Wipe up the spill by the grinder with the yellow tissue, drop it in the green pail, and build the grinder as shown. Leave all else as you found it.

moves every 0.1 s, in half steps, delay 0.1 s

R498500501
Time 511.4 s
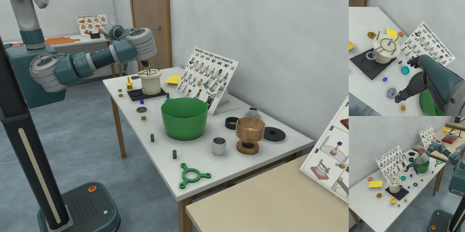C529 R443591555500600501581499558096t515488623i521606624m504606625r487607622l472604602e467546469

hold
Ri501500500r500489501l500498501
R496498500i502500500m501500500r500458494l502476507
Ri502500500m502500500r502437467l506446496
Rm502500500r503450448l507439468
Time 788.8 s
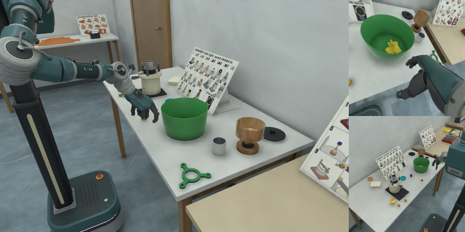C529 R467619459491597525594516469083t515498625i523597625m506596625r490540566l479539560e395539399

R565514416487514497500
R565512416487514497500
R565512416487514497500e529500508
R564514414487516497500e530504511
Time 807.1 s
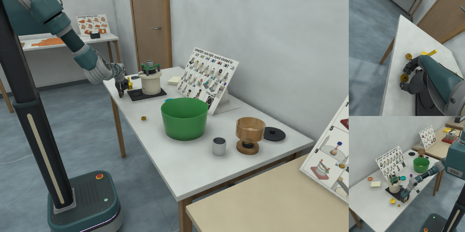C529 R410646592499600501490499599029t516524625i524569626m506568626r490540566l478539560e415575489

Rt499507500i500494500m500495500
Ri500495500m500495500
Rt499508499i500494500m500495500
Rt499509499i500494500m500495500
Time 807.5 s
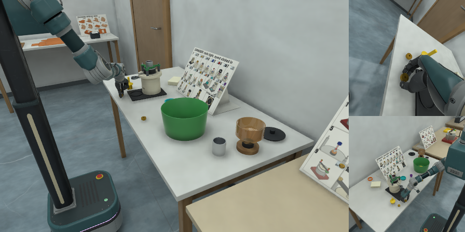C529 R410646592499600500490500599021t516526626i524563626m506562626r490540566l478539560e415575489

Rt499505499i500499500m500494500
Rt500509498i499498499m500499499
Rt500514496i499496498m500497498r500500498l501500498
Rt501520495i499493498m500495497r500500497
Rt501520494m500494497l501500497
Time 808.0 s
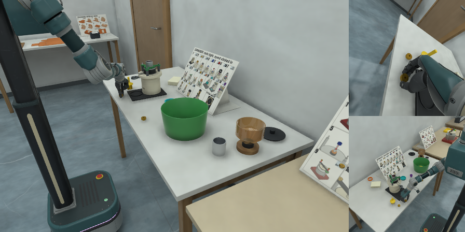C529 R410646592499600500490500599020t516526625i524562626m506560625r490540566l479539560e415575489

Rt501519495i499492498r500500497
Rr500500497l501500497
Rr500500497
hold
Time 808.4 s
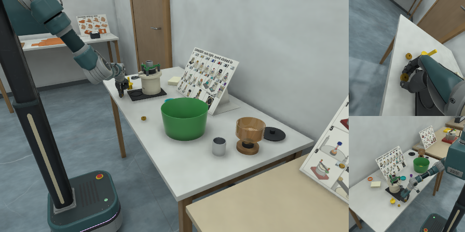C529 R410646592499600500490500599018t516527625i524561626m506560625r490540561l479539556e415575489

Rr500500497l500500498
hold
hold
R498492496499498498500r499501498l500501498
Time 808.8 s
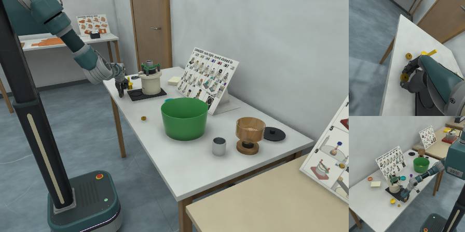C529 R410646592499600500490500599018t516527625i524561626m506560625r491540558l479539553e415575489

R500468496499496498500
R512432496500488500500
R525410492500480500500
R538400487500476500500i498491497m499492497r500502499l500501499
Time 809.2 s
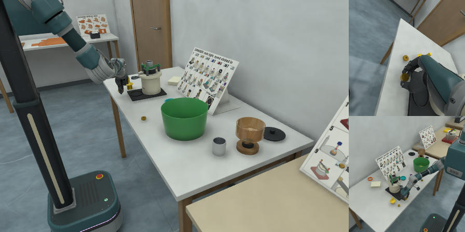C529 R413634591500600500482500598018t515528625i524562626m506561625r490541557l479540552e421572486

R545400486500474500500
R551400485501472502500
R553400484499472503500
R553400484498472501500
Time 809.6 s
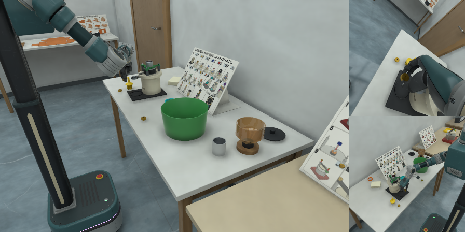C529 R423614587500600500463500593017t515528625i524562626m505560625r490542556l478541551e435563484

R551400485500474500500
R549404486500474500500
R546412488498476501500
R536430491498482501500e533456508
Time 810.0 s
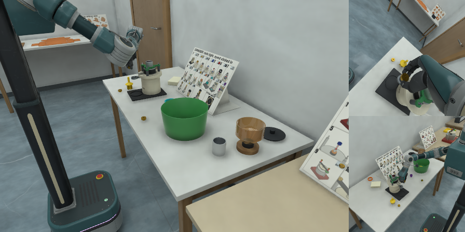C529 R434594584500600500447500585017t515528625i524562626m505560625r490542556l478541551e445552484

R523450493498486501500e522468504
R510474497e511482504
R500492500500498500500
R496500502
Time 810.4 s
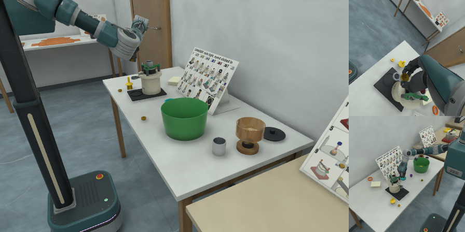C529 R437588583500600500442500581017t515528625i524562626m505560625r490542556l478541551e448548484

hold
Rt503517495m500493497r500501500
hold
B502503500
B510512500
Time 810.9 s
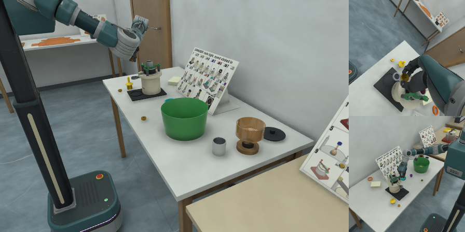C529 R437588583500600500442500581017t516528625i524562626m506560625r490543556l478541551e448548485

B520525500
B529537500
B534543500
B535543500
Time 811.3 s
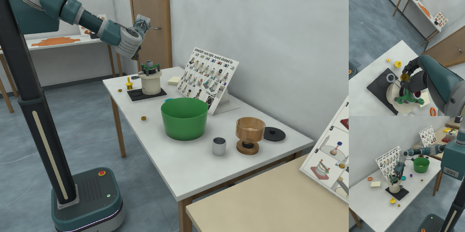C529 R440588597500600500442500581017t516529625i524562626m506560625r490543556l478541551e451548502

B530537500
B521526500
B510513500
hold
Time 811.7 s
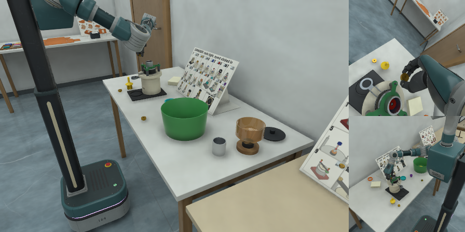C529 R445588616500600500442500581017t516529625i524562626m506560625r490543556l478541551e455548516

hold
hold
hold
hold
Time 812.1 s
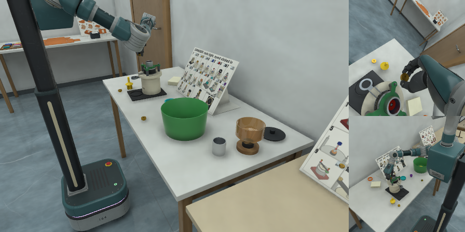C529 R444587614500600500442500581017t516529625i524562626m506560625r490543556l478541551e455548516

hold
hold
hold
R497498499
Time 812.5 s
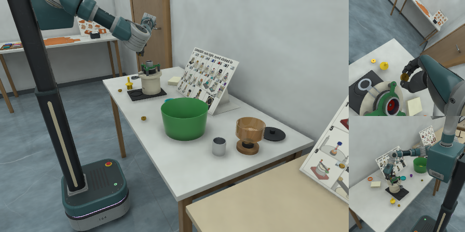C529 R445588615500600500442500581017t516529625i524562626m506560625r490543556l478541551e455548516

hold
R503500501
R516498496500496500500
R534496492500494500500
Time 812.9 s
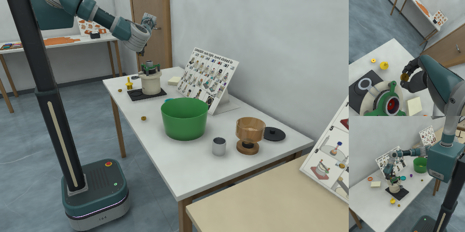C529 R445588615500600500441500581017t516529625i524562626m506560625r490543556l478541551e455548516

R554494486500490500500
R567494482500488500500
R579494480500486500500t501516495i498490496
R581502479500486500500
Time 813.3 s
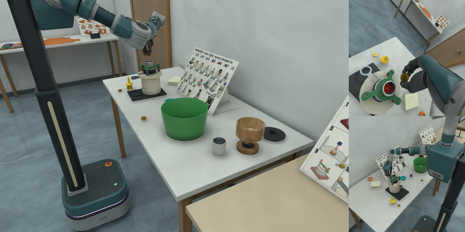C529 R460587611500600500434500575017t516528625i524562626m506560625r490543556l478541551e458544516

R570516483500486500500
R550530488500488500500
R524534494
R505530497499498498500
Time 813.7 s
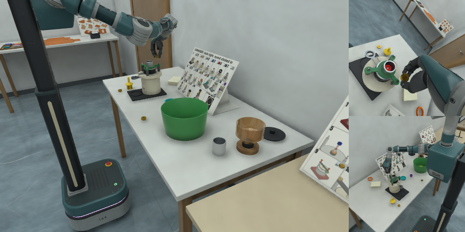C529 R472592608499600500429499570017t515528625i524561625m506560625r490543556l478541551e458543520

R497518499
hold
hold
R496510500
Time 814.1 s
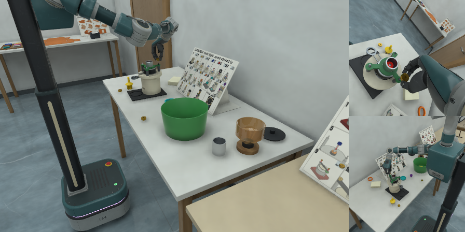C529 R472594608500600500428500570017t515528625i524561625m506560625r490543556l478541551e457543520

R495520498
R494522496
R496516500
R496516500
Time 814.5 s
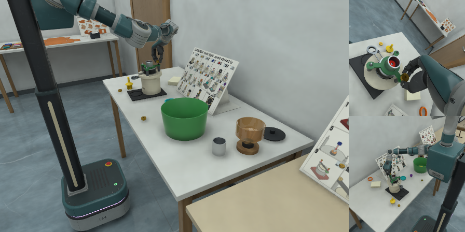C529 R472599607500600500428500570018t515528625i524561625m506560625r490543556l478541551e456545520

R496516502
hold
Rt503518496m500495498
hold
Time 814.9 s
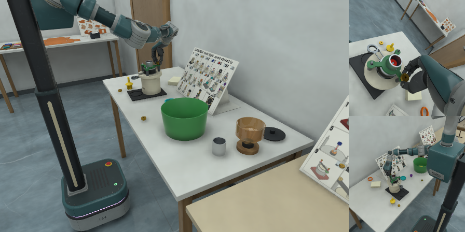C529 R472600607500600500428500570017t515527625i523561625m506559625r490543556l478541551e456546520

hold
R498502501500522500500t503524493i498489497m500492497
R498502501500548500500t503525492i498488496
R498504501499568498500e497518441
R499504503499580498500
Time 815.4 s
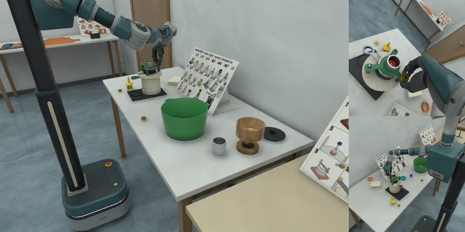C529 R472600607500600500445500584017t516528625i524561625m506559625r490543556l478541551e456548513

R499506503499588498500
R499506503501588497500
R499504503501576497500
R499504503502560499500
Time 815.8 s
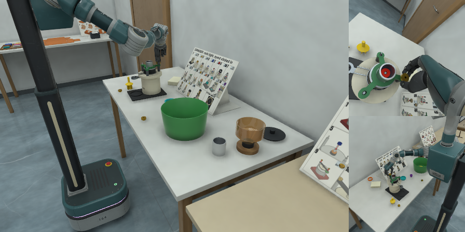C529 R472600607500600499496501600017t515528625i524560625m506559625r490543556l478541551e454551505

R499504503502536499500
hold
R499504503500504500500
hold
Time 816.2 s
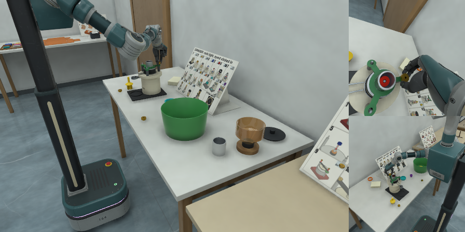C529 R472600607500600501524499597017t515527625i524560625m506559625r490543556l478541551e452554503

hold
R495504498t502519494i499492497m500494497
R493504495499498498500t501507498i500497499m500498499
R494502496498494501500t500499500i500501500m500500499
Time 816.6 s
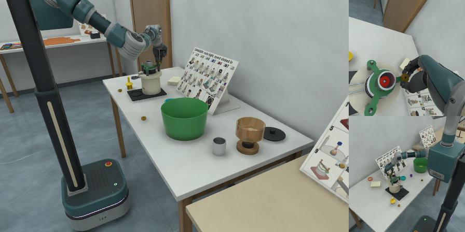C529 R472600607500600501524499597017t515528625i524561625m506560625r490543556l478541551e451554502

R494500496498486501500t500498500m500501500
R494500496500464500500t500498500i499501500m500501500
R496500496500442500500t500497500i500502500m500502500
R496500497499424503500t500495500i500505500m500506500r500499501l500499501e527464527
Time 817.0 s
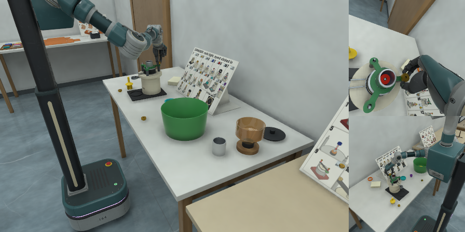C529 R472600607500600500512500599021t515526625i524563625m506562625r490543556l478541551e453552502

R497500499499410503500t500497500i500507500m500508500r500500503l501498503
R500498500501402502500t500499500i499507500m501508500r500498506l500498505
R499496503503398501500t500506499i500498500m501500500r500498509l501499508
R499496503503408501500t500509499i500490500m501491500
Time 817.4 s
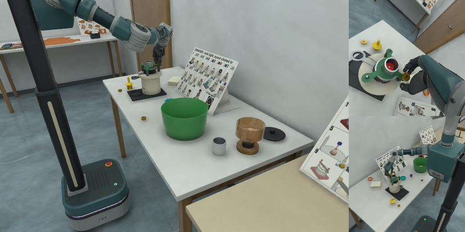C529 R472600606500600499452501588033t515522625i524570625m506570625r490542559l479539554e457546511

R498498501501424502500i500488500m500489500
R497498499498454501500i500494500m500495500
R499498498500484500500t500502500i499497499m500500499
R499500498499520498500t501511497i499494498m500497498r500500498l500500498
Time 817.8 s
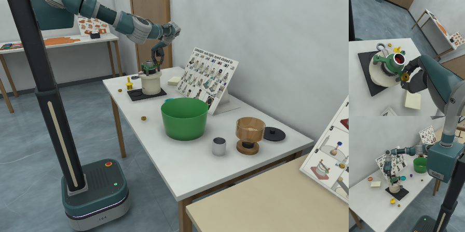C529 R472600607500600500413500550020t515528624i524563626m507563626r490540566l479539560e457541527

R499500498499550498500t502518494i498490496m499493496r500500497e505514448
R497500499499576498500t502520493i498488496m499490496l501500497
R497500499499596498500t503520494i498487496m499489496r500500497l501500497
R496500500499602498500i498487496r500500497
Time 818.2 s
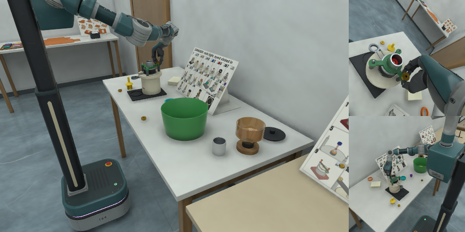C529 R472600606500600500433501574017t514531624i524563626m506564625r490540564l479539558e458544517

R496500500501596497500t503519494r500500497l500500498e485528436
R496500500501592497500r500500497l500500498
R496500502499592498500
R496500502499592498500r500501497l500501498
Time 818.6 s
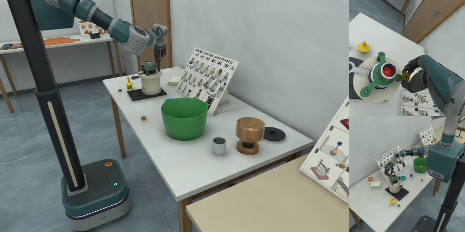C529 R472600606500600500505500600017t514531624i525563626m506563625r490540560l479539554e454551502

R495500503501598497500e457552513
R495498503500606496500
R496498504498610496500r499501498l500501498
R496498504498610496500
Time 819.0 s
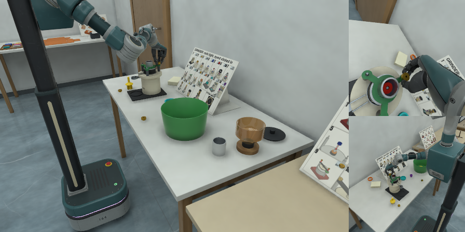C529 R472600606500600500570500572017t514531624i525562626m506563625r490541558l479540553e445562508

R496496504498610496500
R497496504498608496500r500502499l500501499e455516597
R496496504498594496500
R496496504498574496500
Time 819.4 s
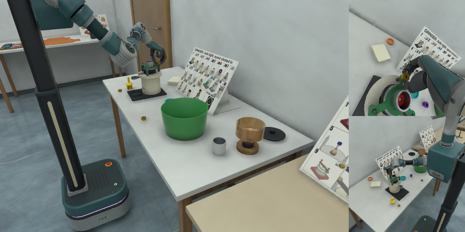C529 R472600607500600500600500502017t514531624i524562626m506563625r490543556l478542551e435566526

R495496503499544498500
hold
hold
R497494504t503515495i498491497m500492497
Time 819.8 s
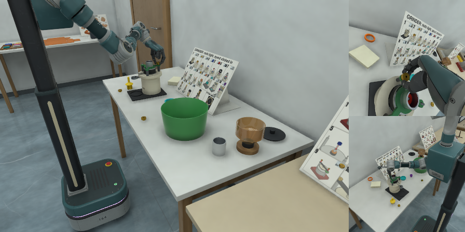C529 R472600607500600500597500476017t513531624i524562626m506563625r490543556l478542550e432566531

R499494503500498500500t501505499i499497499m500497499
R499496503500494500500t500499500i500501500m500501500
R496500502500486500500t500499500i500501500m500501500
R496500502500464500500t500499500i500502500m500502500
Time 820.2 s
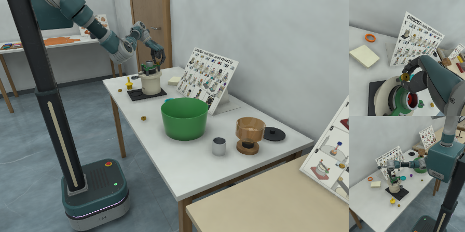C529 R472600607500600500598500479020t513529624i524563626m506565626r490543556l478542550e433566530

R497500499500442500500t500498500i500502500m500502500e530498444
R497500499501418502500t500495500i500507500m500505500r500499501l500499501
R498502496499402503500t501495500i500506500m500505499r500499502l501497503
R498500496501396502500t502497500m500502499r500498506l500499504e548472413
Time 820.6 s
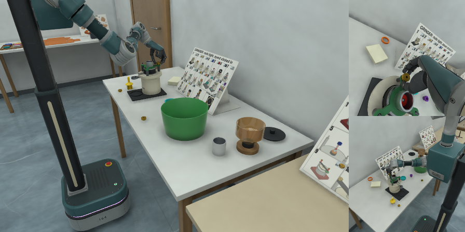C529 R472600607500600500597500526027t513526624i524568626m506569626r490543556l478541551e440565516

R496500497501394502500i499500499r500499504l501498504
R496500497502394504500r500499507l501499505
R497500499502394504500r500499505
R502498499502400504500r500499504l500500503
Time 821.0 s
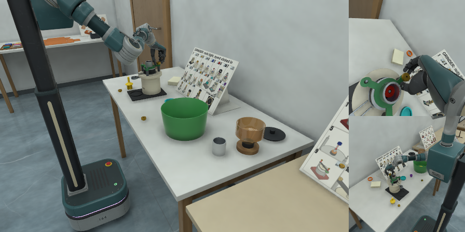C529 R471600607500600499559501581031t515524624i524570625m506570625r490541562l479539556e448559505

R502498499502404504500
R500498500502406504500l500500501e537450515
R500498500504408503500
R500498500501406502500
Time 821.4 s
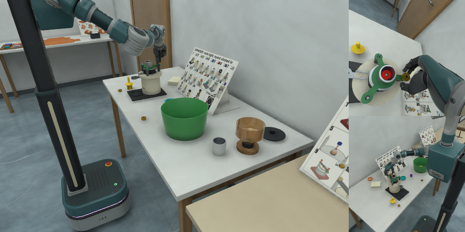C529 R472600606501600499484501599031t515524624i523569625m506570625r490540566l479539559e457546505

R500498500501400502500
R499496503502402504500t500505500i500496500m501496500
R499498503502414504500t500510500i500491500m501490500
R496498502501438502500t500511500i500490500m500489500
